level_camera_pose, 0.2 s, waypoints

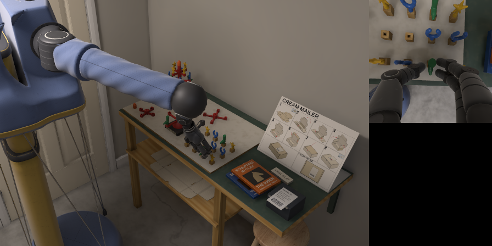R 78 1244 1554, 32 92 21, 65 -6 -76, 24, tips 0 -24 177, 15 22 178, -15 23 178. Base. Camera 1300, 0 57 82, 100 1 0
R519811639532592521565494424024t500500500i500500500m500500500 B500500500

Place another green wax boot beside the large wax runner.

R520811639532592521565494424024
